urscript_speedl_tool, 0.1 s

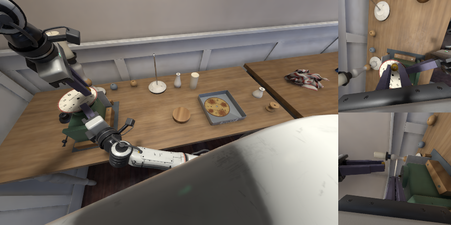R -331 350 278, -72 0 69, 0 100 0, 1. L -317 293 322, -10 95 29, 47 30 -83, 25. Base. Head -22 54. Camera 533, 0 81 59, 100 0 0

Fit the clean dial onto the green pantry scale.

speedl(in_tool([0.000, 0.000, 0.000, 0.00, 0.00, 0.00]), a=5) # right
rq_move(255) # right
speedl(in_tool([0.000, 0.000, 0.000, 0.00, 0.00, 0.00]), a=5) # left
rq_move(254) # left
set_base([0.000, 0.000, 0.00])
set_head([0.00, 0.00])
